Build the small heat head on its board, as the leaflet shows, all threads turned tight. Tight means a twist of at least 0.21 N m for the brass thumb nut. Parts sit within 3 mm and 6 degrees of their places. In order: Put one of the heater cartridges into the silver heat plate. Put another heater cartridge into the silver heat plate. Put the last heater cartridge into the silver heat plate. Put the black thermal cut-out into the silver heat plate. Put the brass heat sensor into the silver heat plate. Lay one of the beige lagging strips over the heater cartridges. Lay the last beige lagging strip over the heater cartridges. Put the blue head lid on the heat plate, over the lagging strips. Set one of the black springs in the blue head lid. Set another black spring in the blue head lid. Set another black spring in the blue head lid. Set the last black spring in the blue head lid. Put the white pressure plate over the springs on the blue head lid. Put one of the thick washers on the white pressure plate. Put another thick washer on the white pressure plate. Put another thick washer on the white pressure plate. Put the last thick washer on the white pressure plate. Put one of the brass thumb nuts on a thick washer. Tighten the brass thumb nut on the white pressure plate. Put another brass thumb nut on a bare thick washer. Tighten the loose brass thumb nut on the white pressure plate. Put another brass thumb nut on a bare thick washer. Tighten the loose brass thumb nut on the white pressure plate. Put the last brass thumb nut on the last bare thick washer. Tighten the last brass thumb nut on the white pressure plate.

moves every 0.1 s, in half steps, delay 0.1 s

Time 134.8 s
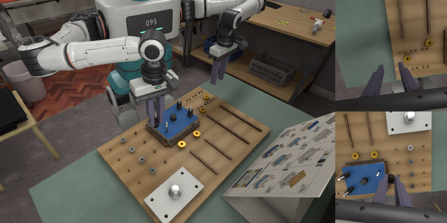C543 R494620366499600500411499454019e419565372 L558630439500600500426500433042e601565501

R537496523e532486504
R519498510e518492502
R505500505e504500500
hold
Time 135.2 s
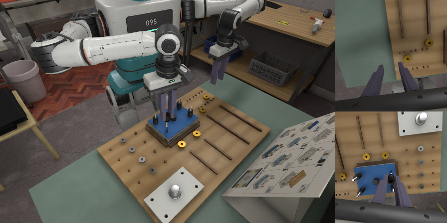C543 R501619371500600500411500454019e427563372 L558630439500600500426500433042e601565501

hold
R500508498
R500514498
R498514498
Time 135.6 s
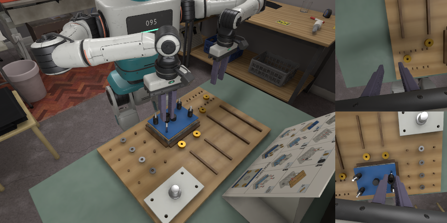C543 R501620371500600500411500454019e427564372 L558630439500600500426500433042e601565501

R498512500
R500518500
R500526500
R500538500
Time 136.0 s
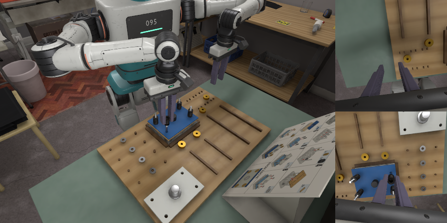C543 R501623371500600500411500454019e427565372 L558630439500600500426500433042e601565501

R500546500
R500540500
R500528500
R500514500
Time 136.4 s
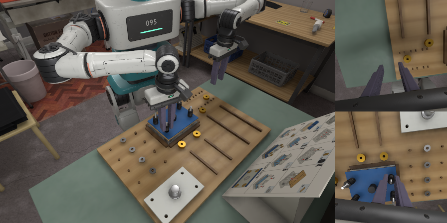C543 R501632370500600500411500454019e426570371 L558630439500600500426500433042e601565501

R500504500
hold
hold
R500500500500500500511
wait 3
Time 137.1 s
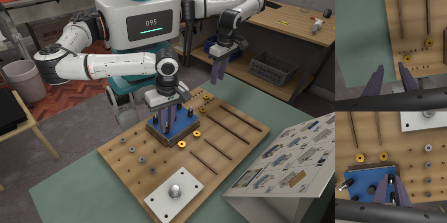C543 R501634371500600500411500454020e426571371 L558630439500600500426500433042e601565501

hold
hold
R500492500
R500478500
R500464496498500500500
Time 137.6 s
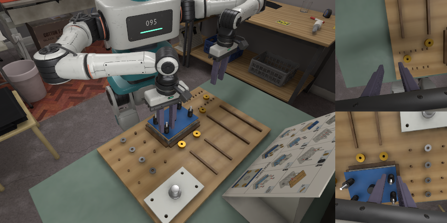C543 R501633371500600500411500454030e426570371 L558630439500600500426500433042e601565501

R501454490496500498500
R503456472492500497510
R507470446490500497500
R509488425491500495500
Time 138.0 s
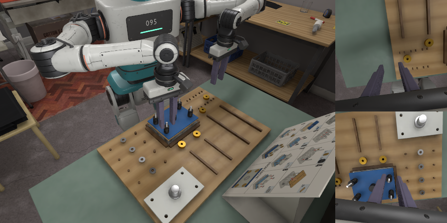C543 R502624366502600496411500454030e426566372 L558630439500600500426500433042e601565501

R511502411491500495500
R510512404493500495500
R512518405493500495500
R512524405492500497500
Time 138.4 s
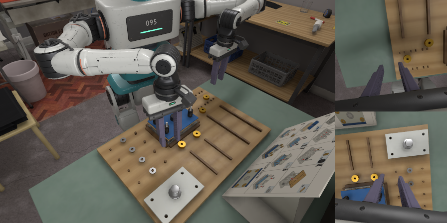C543 R504624349505599491411500454040e428567372 L558630439500600500426500433042e601565501

R512528407
R511530411
R510528417
R508524433
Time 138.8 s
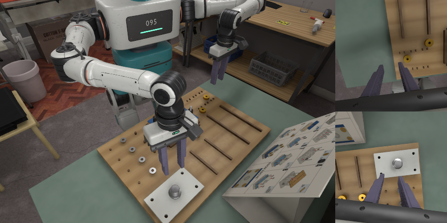C543 R506630326506599489411500454040e437570373 L558630439500600500426500433042e601565501

R506518450
R504510470
R503504488
hold
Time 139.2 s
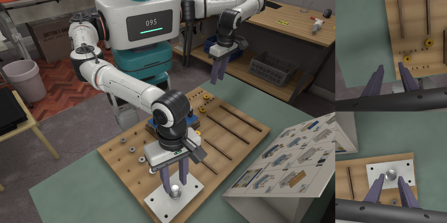C543 R507633317506599488411500454040e447572376 L558630439500600500426500433042e601565501

hold
hold
R500510500
R500520498
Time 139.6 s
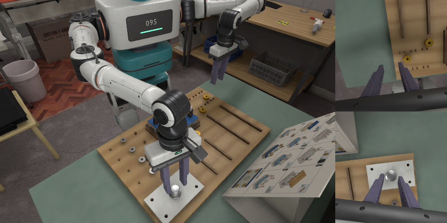C543 R507634317507599488411500454040e447572376 L558630439500600500426500433042e601565501

R500528498
R500528500
R500524500
R500518500
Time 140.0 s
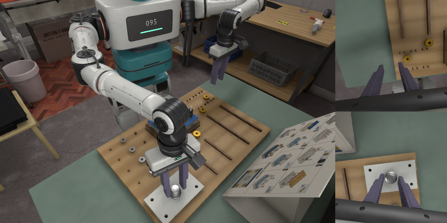C543 R507640317506599488411500454040e447574375 L558630439500600500426500433042e601565501

hold
R500502500
R500500500500500500461
hold
hold
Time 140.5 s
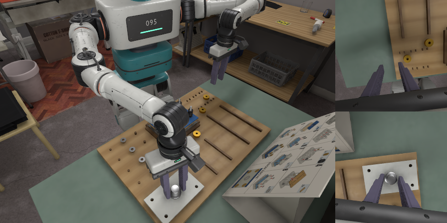C543 R507641317506599488411500454040e447576375 L558630439500600500426500433042e601565501

hold
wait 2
R500498500
R500486500
R500470504
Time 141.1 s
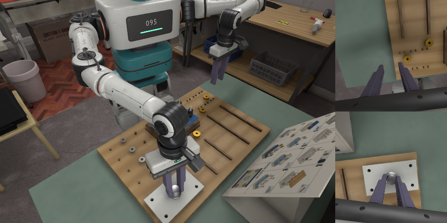C543 R507641317506599488411500454025e447576375 L558630439500600500426500433042e601565501

R502446516
R500432534
R499434556
R499444574
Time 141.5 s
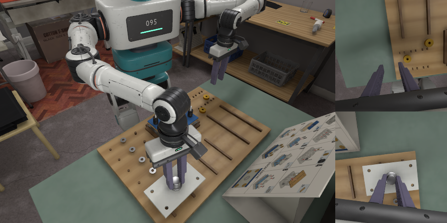C543 R507632321506599488411500454025e443571374 L558630439500600500426500433042e601565501

R500456585
R501466591
R500474595e468480498
R500478597e476482499
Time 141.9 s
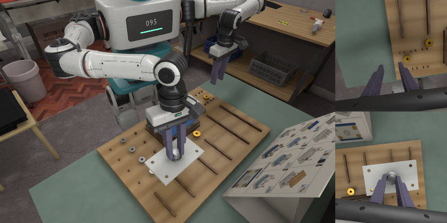C543 R507622338506599487411500454025e433566373 L558630439500600500426500433042e601565501

R500484597e482488500
R500488595e490490501
R499490589e496490501
R500492581
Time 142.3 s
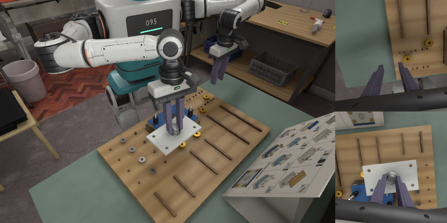C543 R507619359506599487411500454025e429563372 L558630439500600500426500433042e601565501

R501494561
R501496540
R502498520
hold
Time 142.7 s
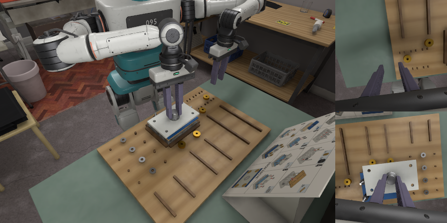C543 R507618373506599487411500454025e429562373 L558630439500600500426500433042e601565501

hold
hold
R500498516 L500500500
R500498534
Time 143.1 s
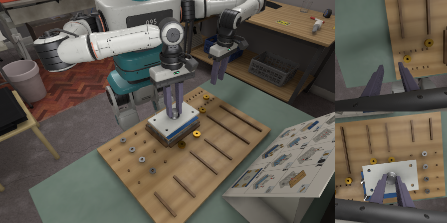C543 R507618374506599488411500454025e430562373 L558630439500600500426500433042e601565501

R500498548
R500498552
R501506542
R501512526
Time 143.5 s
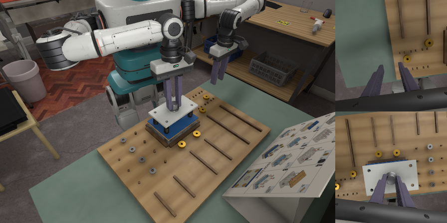C543 R508618384506599487411500454025e431561373 L558630439500600500426500433042e601565501

R501512512
R500510504
R500512502
R500514500
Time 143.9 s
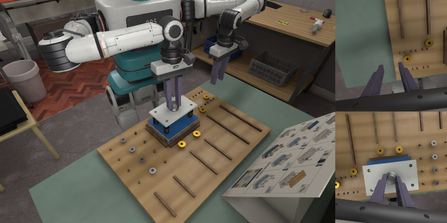C543 R508622387506599488411500454025e432562373 L558630439500600500426500433042e601565501

R500518500
R498520500
hold
R500500500
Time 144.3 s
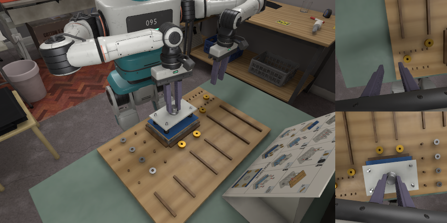C543 R507626386506599488411500454025e432564373 L558630439500600500426500433042e601565501

hold
hold
R500500502500500500511
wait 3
R500500500
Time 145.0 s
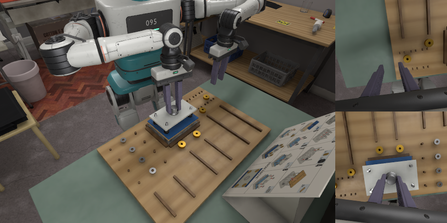C543 R508626387506599488411500454029e432565373 L558630439500600500426500433042e601565501

hold
R500498500
R500486500
R500470500
R497458496
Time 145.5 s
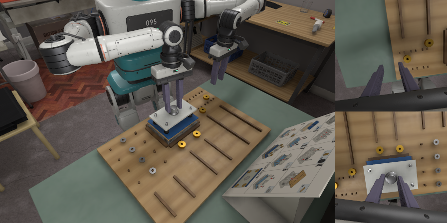C543 R508624387506599488411500454036e432564373 L558630439500600500426500433042e601565501

R489454491502500502500
R473468476504500502500
R456488462506500503500
R442510450506500503500
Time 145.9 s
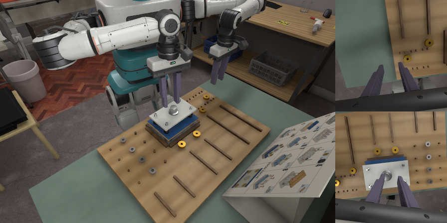C543 R503616383505599490411500454036e429561373 L558630439500600500426500433042e601565501

R432526445506500503500e426516497
R430538443504500502500
R432544443504500502500
R436550446506500503500
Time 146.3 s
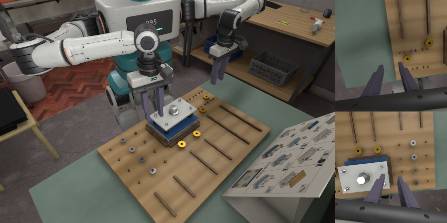C543 R491621372504600493411500454036e414564372 L558630439500600500426500433042e601565501

R438552446503500504500
R443552453503500504500
R451548460504500502500
R464540469504502502500
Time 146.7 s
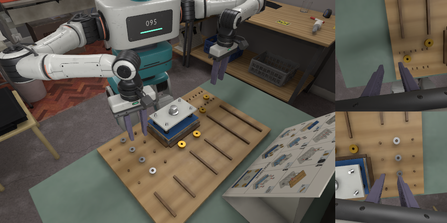C543 R476634360502600498411500454036e402571373 L558630439500600500426500433042e601565501

R476528479504500502500
R489512491502500502500
R496502498
hold
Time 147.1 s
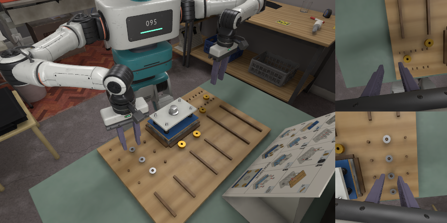C543 R471639356500600500411500454036e398574374 L558630439500600500426500433042e601565501

hold
R500514500
R500530500
R500534502
R500528502
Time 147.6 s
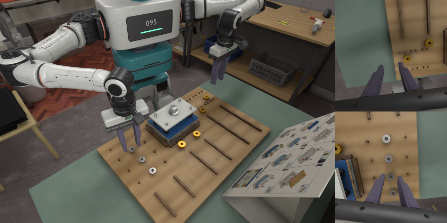C543 R471642356500600500411500454036e398575374 L558630439500600500426500433042e601565501

R500514500
hold
R500500500
R500500500500500500481
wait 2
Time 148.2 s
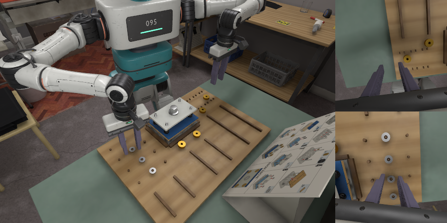C543 R471645356500600500411500454036e398577374 L558630439500600500426500433042e601565501

hold
hold
hold
R500498500
R500486500
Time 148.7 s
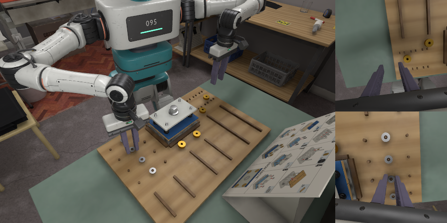C543 R471645356500600500411500454021e398577374 L558630439500600500426500433042e601565501

R502470502
R505448507e506476499
R512432516e508464499
R524430533e519470496
